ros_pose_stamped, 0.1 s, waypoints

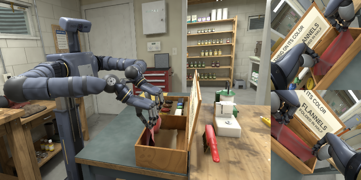R 643 -270 134, 20 2 -98, 93 31 20, 0, tips 15 34 124, 21 47 125, 6 50 125, -13 47 122, -27 49 109. L 618 -112 135, 21 2 -98, -95 22 -20, 0, tips 16 -43 124, 22 -54 127, 3 -48 126, -12 -47 122, -28 -49 110. Base. Camera 865 -845 432, -42 87 -25, 91 42 -7
right_pose: {position: {x: 0.6427, y: -0.2704, z: 0.1342}, orientation: {x: 0.584, y: 0.806, z: 0.068, w: 0.076}}
right_gripper: {position: 0.0000}
right_thumb: {thumb_x: 0.0152, thumb_y: 0.0344, thumb_z: 0.1240}
right_index: {index_x: 0.0212, index_y: 0.0470, index_z: 0.1246}
right_middle: {middle_x: 0.0055, middle_y: 0.0496, middle_z: 0.1255}
right_ring: {ring_x: -0.0128, ring_y: 0.0466, ring_z: 0.1218}
right_little: {little_x: -0.0274, little_y: 0.0492, little_z: 0.1088}
left_pose: {position: {x: 0.6178, y: -0.1121, z: 0.1346}, orientation: {x: -0.621, y: 0.777, z: -0.057, w: 0.087}}
left_gripper: {position: 0.0000}
left_thumb: {thumb_x: 0.0162, thumb_y: -0.0432, thumb_z: 0.1242}
left_index: {index_x: 0.0222, index_y: -0.0537, index_z: 0.1267}
left_middle: {middle_x: 0.0035, middle_y: -0.0480, middle_z: 0.1258}
left_ring: {ring_x: -0.0125, ring_y: -0.0469, ring_z: 0.1217}
left_little: {little_x: -0.0280, little_y: -0.0494, little_z: 0.1096}
base: {forward: 0.0000, left: 0.0000, turn_left: 0.000}

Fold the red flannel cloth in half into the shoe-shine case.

right_pose: {position: {x: 0.6327, y: -0.2728, z: 0.1322}, orientation: {x: 0.584, y: 0.806, z: 0.068, w: 0.076}}
right_thumb: {thumb_x: 0.0191, thumb_y: 0.0693, thumb_z: 0.1071}
right_index: {index_x: 0.0183, index_y: 0.0282, index_z: 0.1153}
right_middle: {middle_x: 0.0050, middle_y: 0.0392, middle_z: 0.1199}
right_little: {little_x: -0.0270, little_y: 0.0503, little_z: 0.1097}
left_pose: {position: {x: 0.6052, y: -0.1135, z: 0.1326}, orientation: {x: -0.620, y: 0.778, z: -0.053, w: 0.085}}
left_gripper: {position: 0.0001}
left_thumb: {thumb_x: 0.0196, thumb_y: -0.0773, thumb_z: 0.1047}
left_index: {index_x: 0.0185, index_y: -0.0292, index_z: 0.1152}
left_middle: {middle_x: 0.0056, middle_y: -0.0367, middle_z: 0.1196}
left_ring: {ring_x: -0.0125, ring_y: -0.0473, ring_z: 0.1217}
left_little: {little_x: -0.0279, little_y: -0.0494, little_z: 0.1097}
